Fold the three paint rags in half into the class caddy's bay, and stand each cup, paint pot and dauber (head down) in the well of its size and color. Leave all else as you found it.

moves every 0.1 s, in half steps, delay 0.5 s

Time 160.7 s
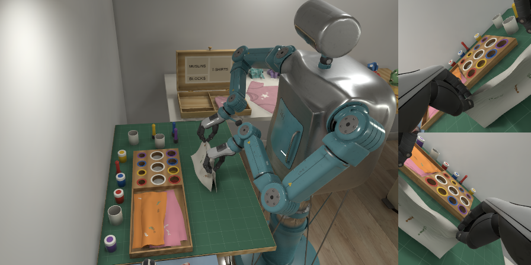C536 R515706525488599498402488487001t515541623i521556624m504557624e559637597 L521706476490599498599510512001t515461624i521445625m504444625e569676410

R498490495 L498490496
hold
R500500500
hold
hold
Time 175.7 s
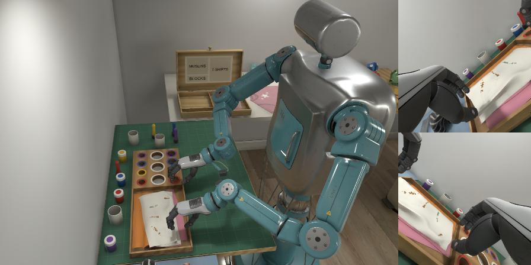C536 R487708460459591494410458486034t515522625i521571625m504571626e535661539 L491711410473596496595527515034t515478624i521429625m504428626e584665367

L468522497504500474500
L472524497504500481500
L479524498501500488500
L488520497
L490514498500500500500
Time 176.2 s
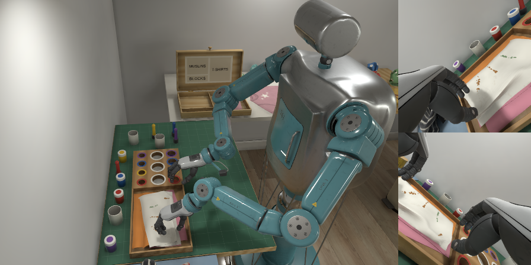C536 R487708460459591494410458486034t515522625i521571625m504571626e535661539 L484715409499600499599501516034t515478624i521429625m504428626e571661372

L492512497
L491510500
L491510500
L490508498
L490506498
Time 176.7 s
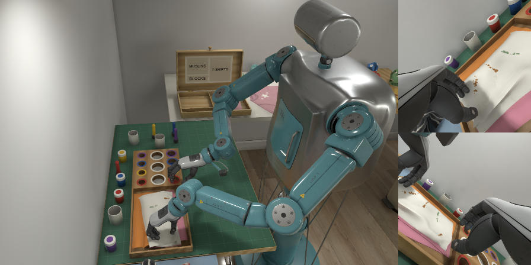C536 R487708460459591494410458486034t515522625i521571625m504571626e535661539 L478720408511599501598489516034t515478624i521429625m504428626e562659380

L490504498
L491504500
L493504499
hold
hold
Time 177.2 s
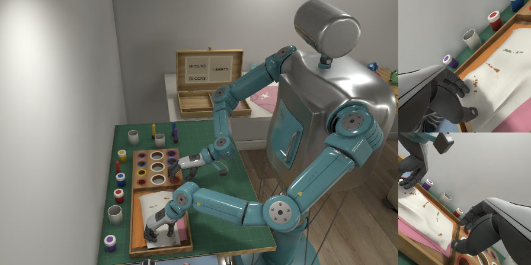C536 R487708460459591494410458486034t515522625i521571625m504571626e535661539 L476723408511599501598489516034t515478624i521429625m504428626e561659382

hold
L500492500
L498484501
L497474499500502500500
L497468499498506501500e495482485
L496466500495514504500
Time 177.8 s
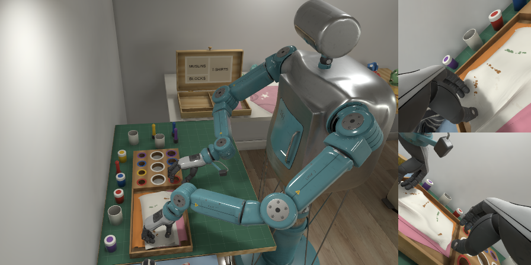C536 R487708460459591494410458486034t515522625i521571625m504571626e535661539 L474724408511599502598489516034t515478624i521429625m504428626e560659384

L494468501492522506500
L494472501491526504500
L495476502491526504500
L494480501492526506500
L496480500492524506500
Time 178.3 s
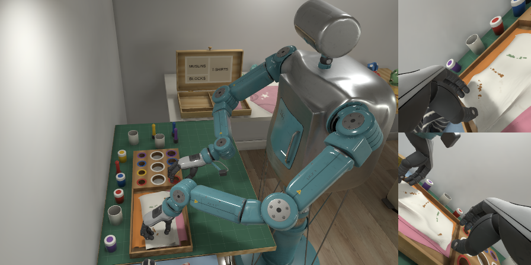C536 R487708460459591494410458486034t515522625i521571625m504571626e535661539 L474718407510599500599490513034t515478624i521429625m504428626e559657382

L496480500492524506500
L496480502490524507500
L496482500492524506500
L496484500494520505500
L496488500495516504500
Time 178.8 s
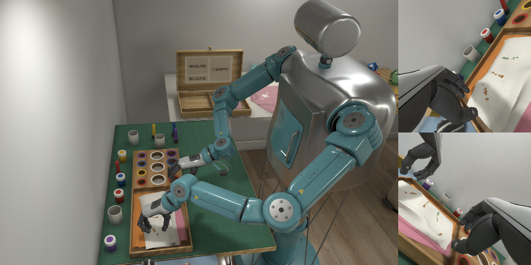C536 R487708460459591494410458486034t515522625i521571625m504571626e535661539 L472711407504599490599495491034t515478624i521429625m504428626e559653378

L498490501495514502500
L498492501496510502500
L498494501496506502500
L499498498498504501500
hold
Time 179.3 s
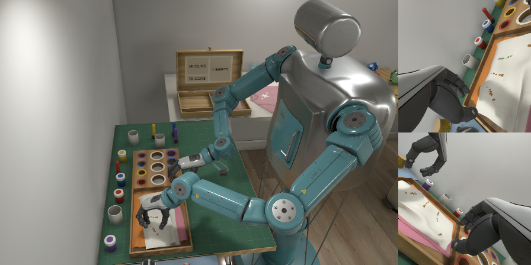C536 R487708460459591494410458486034t515522625i521571625m504571626e535661539 L471706407496598483596499471034t515478624i521429625m504428626e559651375

hold
hold
hold
L504500498 B501499500
L505500496 B502497500
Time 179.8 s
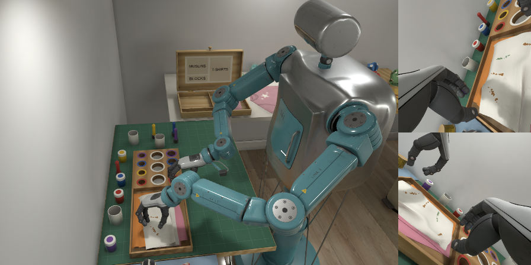C536 R487708460459591494410458486034t515522625i521571625m504571626e535661539 L470705407493598480593499464034t515478624i521429625m504428626e559650374

L506500493 B503496500
L509500491 B503495500
L512500488 B504494500
L513502485 B505492500
L514500487 B506491500
L517500484 B507491500
L520500480 B507490500
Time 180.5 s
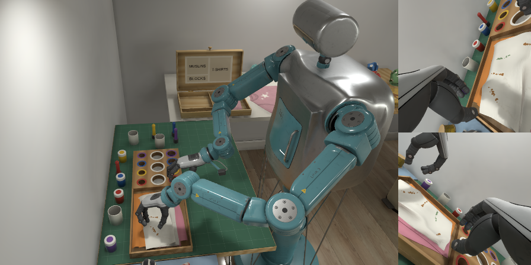C536 R486708461459591494410458486034t515522625i521571625m504571626e534661540 L470705407493598480593499464034t515478624i521429625m504428626e559650374

L521500478 B508489500
L522500479 B508488500
L521500478 B509487500
L522500475 B509487501
L522500475 B509487501
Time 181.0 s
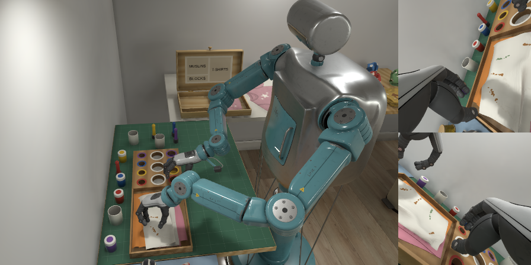C536 R482708465459591494410458486034t515522625i521571625m504571626e530661543 L470705407493598480593499464034t515478624i521429625m504428626e559650374

L524502474 B509487500
L524500476 B509487500
L523500477 B509487500
L523500477 B509487500
L523500477 B509487500
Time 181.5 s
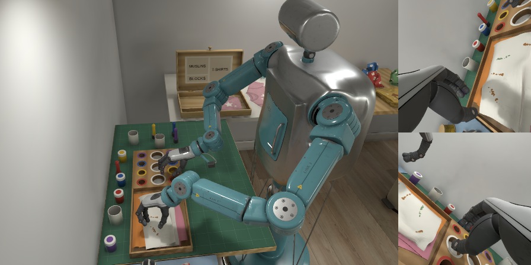C536 R477708471459591494410458486034t515522625i521571625m504571626e524661549 L470705407493598480593499464034t515478624i521429625m504428626e559649374

L521500478 B508488500
L521500478 B508489500
L520500480 B508489500
L518500481e517486484 B507490500
L515500485 B506491500
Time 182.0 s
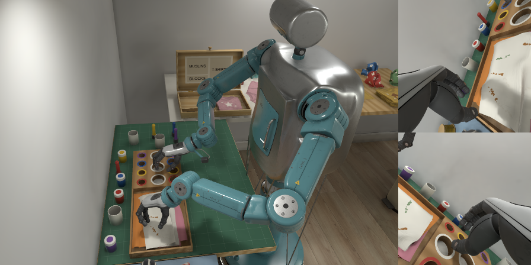C536 R470708477459591494410458486034t515522625i521571625m504571626e518661556 L470705407493598480593499464034t515478624i521429625m504428626e560648375

L515500485 B505492500
L514502487 B505493500
L509500490 B504494500
R500500500 L507500490 B503496500
L506500493 B502497500
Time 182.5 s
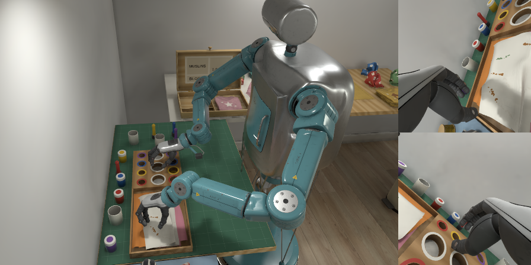C536 R465708483459591494410458486034t515522625i521571625m504571626e513661561 L470705407493598480593499464034t515478624i521429625m504428626e560645376

L505500496
hold
hold
hold
R500498500 L500498500
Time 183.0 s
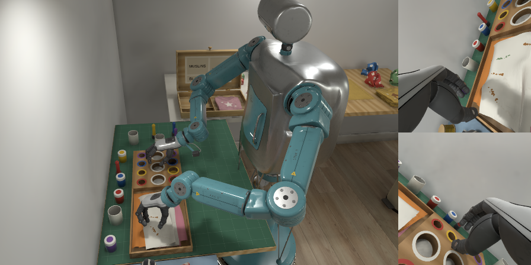C536 R463708486459591494410458486034t515522625i521571625m504571626e510661564 L470705407493598480593499464034t515478624i521429625m504428626e560644377

Re496504502 Le501504497
Re493512503 Le499508494
Re491518504 Le499514492
Re486522504 Le500516491
R500498500e485524505 L500496500e500518489
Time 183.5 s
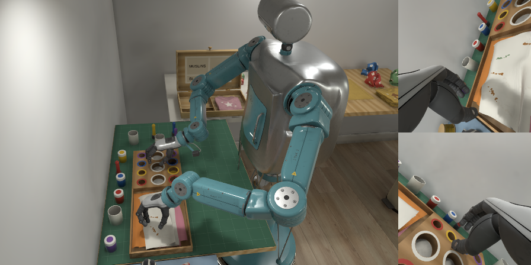C536 R463708486459591494410458486034t515522625i521571625m504571626e510661565 L470705407493598480593499464034t515478624i521429625m504428626e560644377

Re482528504 Le497522488
Re482532504 Le497524488
Re481534502 Le497526488
Re480532500 Le497526488
Re480532500 Le495524489
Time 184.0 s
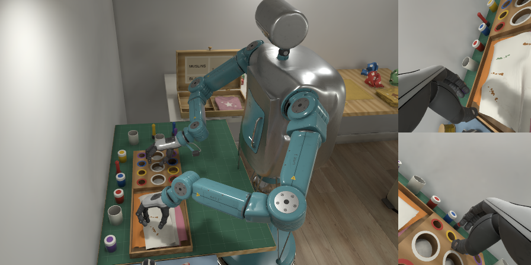C536 R463708486459591494410458486034t515522625i521571625m504571626e508665565 L470705407493598480593499464034t515478624i521429625m504428626e560646376

Re481530497 L500500500e496524491
Re483528497 Le496522491
R500500500e486524498 L500502500e495520494
R500502500e488520497 Le496516495
Re492514497 L500502500
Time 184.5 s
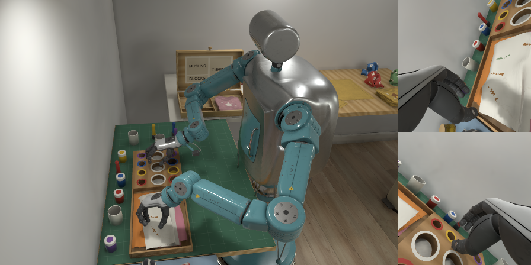C536 R463708486459591493410458486034t515522625i521571625m504571626e503673566 L470705407493598480593499464034t515478624i521429625m504428626e559653373

hold
hold
hold
hold
hold
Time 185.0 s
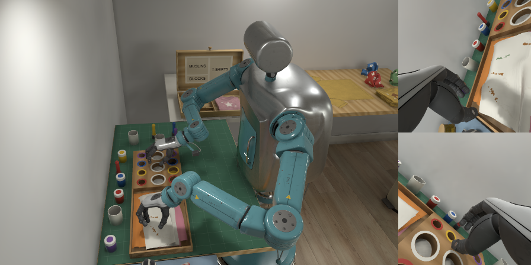C536 R462708486459591494410458486034t515522625i521571625m504571626e499680566 L470705407493598480593499464034t515478624i521429625m504428626e558658371

hold
R495502498502496499500t500499500i500501500m500501500
R489502496504492498500t500493500i500507500m500506500
R485500496508488499500t500492500i500508500m500508500
R482498493510484498500
R474500492514478496500
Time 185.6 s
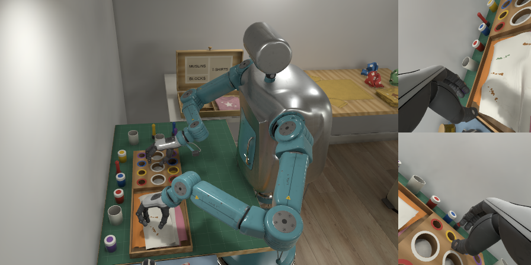C536 R463708486459591494410458486034t515522625i521571625m504571626e498681566 L470705407493598480593499464034t515478624i521429625m504428626e558659370

R469500490515476493500
R468500488515474493500
R470498487515472495500
R468500488515472495500
R468500488515474495500
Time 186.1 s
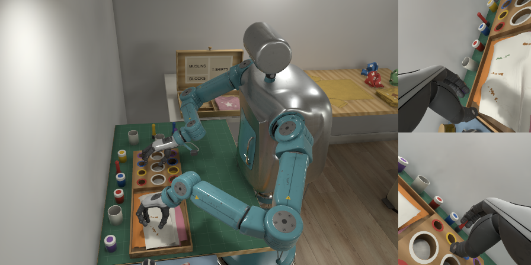C536 R460708485460592495411460476048t515516625i521578625m504578626e497678567 L470705407493598480593499464034t515478624i521429625m504428626e558659370

R468500488515474495500
R470500487515474495500e482464493
R470500487515474495500
R468500488515472495500
R468498488515472493500
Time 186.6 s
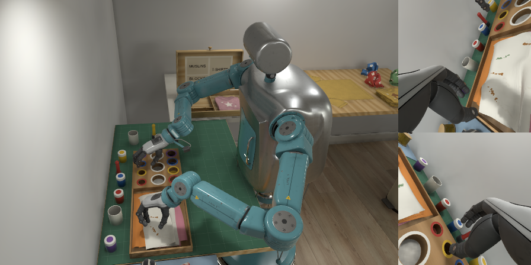C536 R452708482466594499418470451050t515515625i521579625m504579626e493671568 L470705407493598480593499464034t515478624i521429625m504428626e558659370

R469500490515474493500
R468502488515474495500
R467504486515474495500
R466508487514476496500
R465514489512480497500
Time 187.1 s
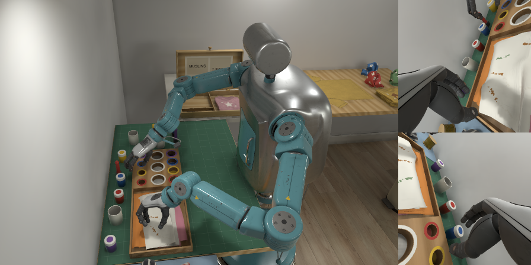C536 R444708479469595506432482429050t515515625i521579625m504579626e489662565 L470705407493598480593499464034t515478624i521429625m504428626e558659370

R468524492508486499500
R472530495
R479530498
R485522500500500500500
R493510499
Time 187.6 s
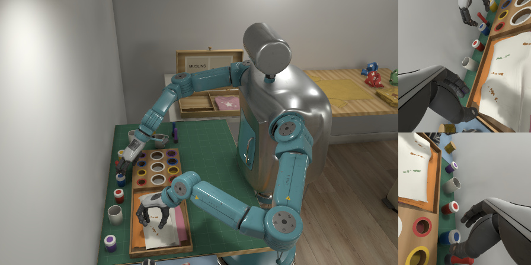C536 R435709476472595512450496414050t515515625i521579625m504579626e487656558 L470705407493598480593499464034t515478624i521429625m504428626e558659370

R497504499
hold
hold
hold
R501504502
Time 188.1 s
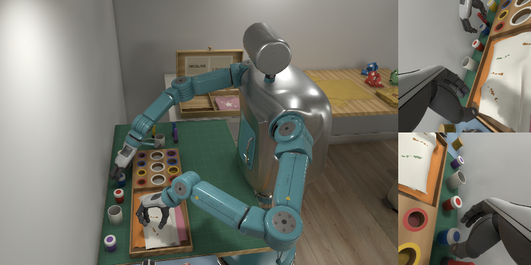C536 R429716475472595514456500410050t515515625i521579625m504579626e488658551 L470705407493598480593499464034t515478624i521429625m504428626e558659370

R499510503
R497518503
R497522503
R499520503
R499516503
R499512503
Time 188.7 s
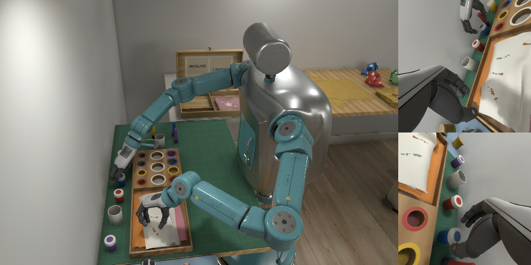C536 R428717475472595514455500410050t515515625i521579625m504579626e488658551 L470705407493598480593499464034t515478624i521429625m504428626e558659370

R501510502
R500506500
hold
hold
hold
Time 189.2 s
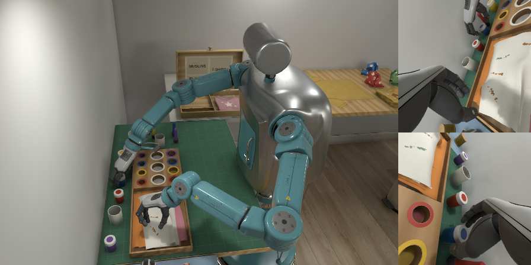C536 R428721475472595514455500410050t515515625i521579625m504579626e489661550 L470705407493598480593499464034t515478624i521429625m504428626e558659370

Rt500506500i500495500m500494500
hold
Rt500506500i500495500m500494500
Rt500505500i500495500m500494500
Rt500504500i500495500m500494500
Rt500504500i500495500m500494500
Rt500500499i500495500m500499500
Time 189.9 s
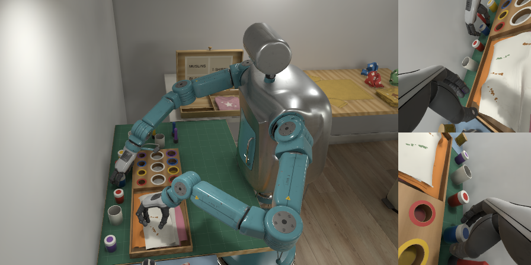C536 R428722475472595514455500410048t515515625i521578625m504578626e489661550 L470705407493598480593499464034t515478624i521429625m504428626e558659370

Ri500495500m500500499
Rt500502500i500499500m500497499
Rt500508499i500498499m500496499
Rt501511499i500497499m500495499
Rm500497499
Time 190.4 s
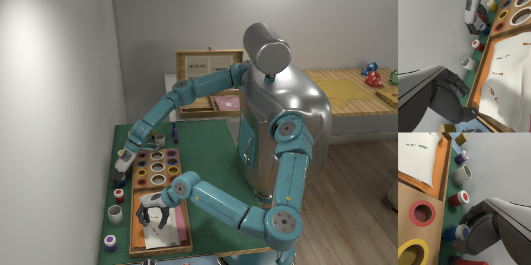C536 R428722475472595514455500410033t515522625i521570625m504570626e489661550 L470705407493598480593499464034t515478624i521429625m504428626e558659370

Rm500496499
Rt500509498
Ri499496499
hold
Ri500495499m500495498
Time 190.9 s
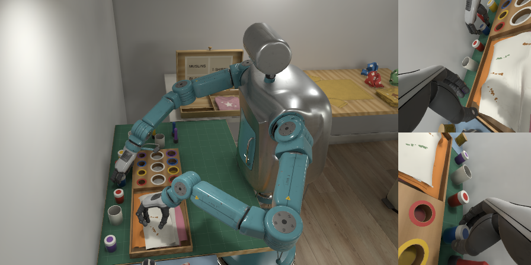C536 R428722475472595514455500410031t515522625i521568625m504569626e489661550 L470705407493598480593499464034t515478624i521429625m504428626e558659370

Ri500495499
hold
Rt500510498
hold
R500498500
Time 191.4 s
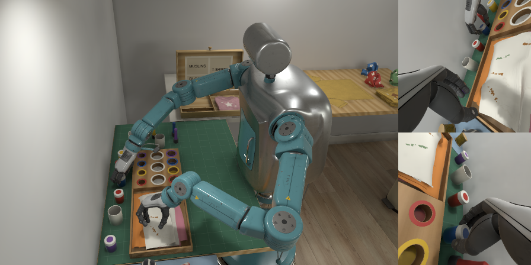C536 R428722475472595514455500410031t516523624i521568625m504569626e489661550 L470705407493598480593499464034t515478624i521429625m504428626e558659370

R500488500
R500478500t499511498i500495499
R500464500e492476508
R503452501m500495499
R510442507t500511498i499494499
R524442514500504500500
R542458525500508500500
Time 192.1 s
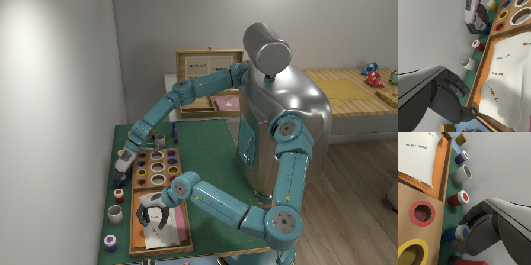C536 R428722475472595514456500410031t516523624i521568625m504569625e489661550 L470705407493598480593499464034t515478624i521429625m504428626e558659370

R557480534500512500500
R565494537502514499500
R565500539501514497500e503500551
R565500537499512498500e506500548
R565500539500512500500e508502542
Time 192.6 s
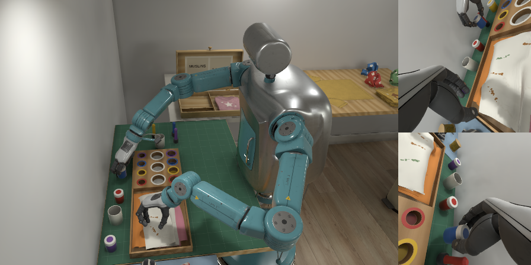C536 R430709477472595514454500411030t515523624i521568626m504569626e487654556 L470705407493598480593499464034t515478624i521429625m504428626e558659370

R567500538502512499500e508506538
R566502536502514499500e508508533
R565502537499514498500e509508531
R565500539499512498500
R565500539502512499500 L500500500
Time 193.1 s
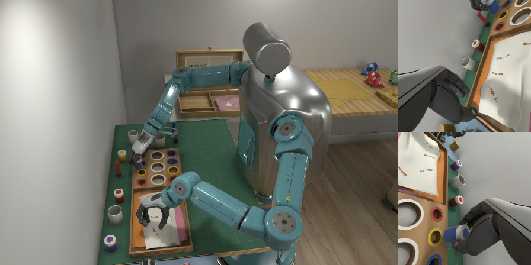C536 R446707486474595517445499417030t515523624i521568626m504569626e487654570 L470705407493598481593499464034t515478624i521429625m504428626e558659370

R565502537502514499500m501494498
R559506533502512499500
R548510529502510499500
R532520518
R517528510500504500500e503512503
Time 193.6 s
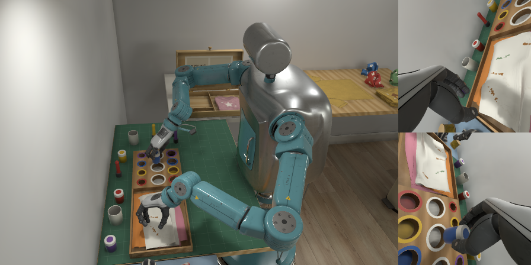C536 R464707497476595519435499424030t515523624i521568626m504569626e490656579 L470705407493598481593499464034t515478624i521429625m504428626e558659370

R506528504
R502520499
R500512500
R500504500
hold
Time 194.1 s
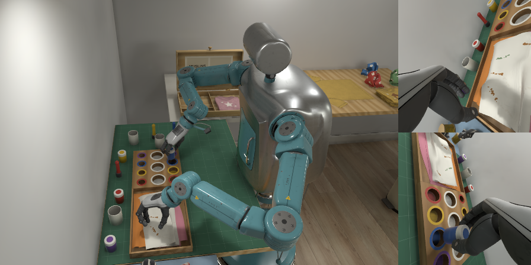C536 R478709505478595522428500430030t515523624i521568626m504569626e492660584 L470705407493598480593499464034t515478624i521429625m504428626e558659370

hold
hold
hold
R500500500
R502502499
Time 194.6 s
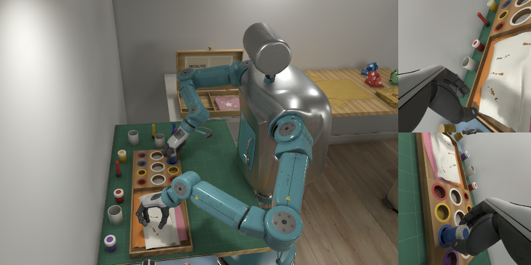C536 R479713505478595522428500431030t515523624i521568626m504569626e493662584 L470705407493598480593499464034t515478624i521429625m504428626e558659370

R502506499
R500508500
R499508498
R500510500
R500510500
R500510500
R500510500
R500512500
R500512500
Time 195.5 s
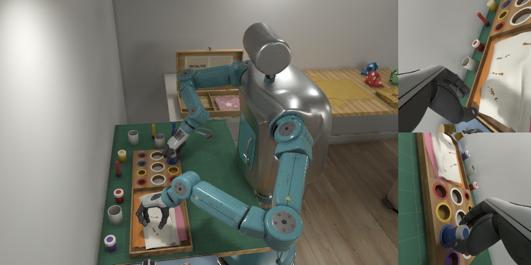C536 R479715505478595522428500431030t515523624i521568626m504569626e493663583 L470705407493598480593499464034t515478624i521429625m504428626e558659370

R500510500
R500506500
R500504500
hold
R500502500
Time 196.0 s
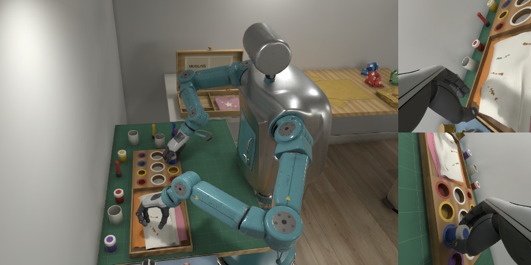C536 R479718505478595522428500431030t515523624i521568626m504569626e494664583 L470705407493598480593499464034t515478624i521429625m504428626e558659370

R500502500
hold
R502502499
hold
R500502500
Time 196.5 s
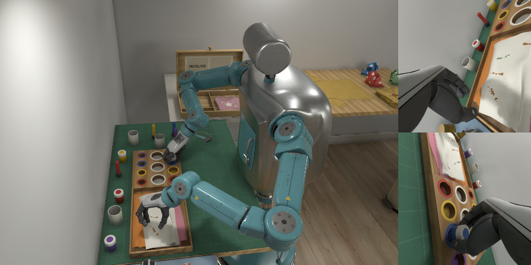C536 R478719505478595522428500431030t515523624i521568626m504569626e494665583 L470705407493598480593499464034t515478624i521429625m504428626e558659370

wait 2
Rt501505499i500497499m500497499
Rt500501500i500500501m500499500
Rt500499500i500501500m500501500
Rt500499500i500502500m500502500
Rt500498500i500502500m500503500
R500500500t500497500i500503500m500503500
Rt500492500i500509500m500508500
Rt500494500i500509500m500508500
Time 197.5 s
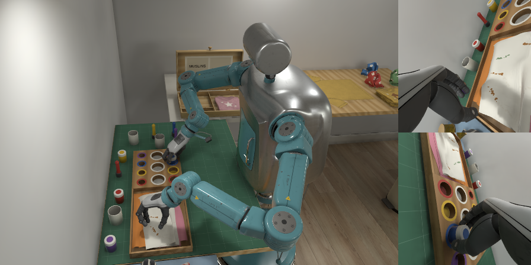C536 R479720505478595522428500431033t515521625i521569626m504570626e494666583 L470705407493598480593499464034t515478624i521429625m504428626e558659370

hold
hold
hold
hold
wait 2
R500494500
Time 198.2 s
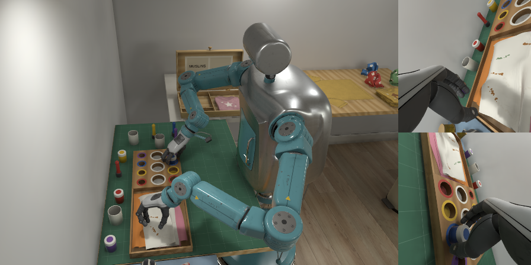C536 R479720505478595522428500431049t515514625i521578626m504579626e494666583 L470705407493598480593499464034t515478624i521429625m504428626e558659370

R500482500
R498466501
R496452502
R477450503500496500500e491462510
R447462508500490500500e497458523
R422478513500486500500e503464531
R412492515500484500500
R410498514500482500500
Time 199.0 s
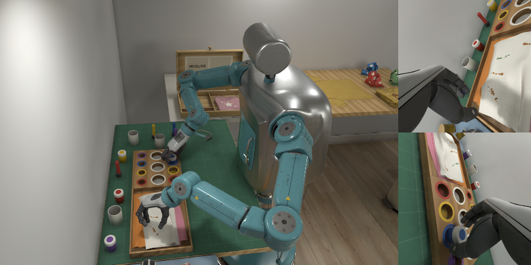C536 R479716505478595522428500431050t515514625i521579626m504580626e493664584 L470705407493598480593499464034t515478624i521429625m504428626e558659370

R408500515500482500500
R409502517500484500500
R411502516500484500500
R411502516498484501500e492484492
R410500514498484501500
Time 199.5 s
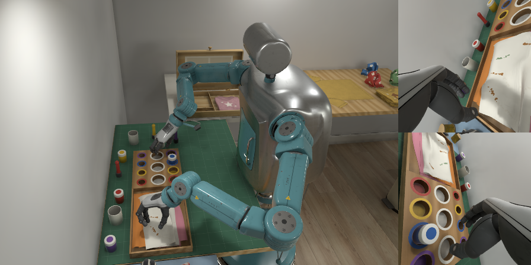C536 R464708507477595520434500425050t515514625i521579626m504580626e493655589 L470705407493598480593499464034t515478624i521429625m504428626e558659370

R416508513500484500500
R426516511501486502500
R442530508501490502500
R462542504
R478546499
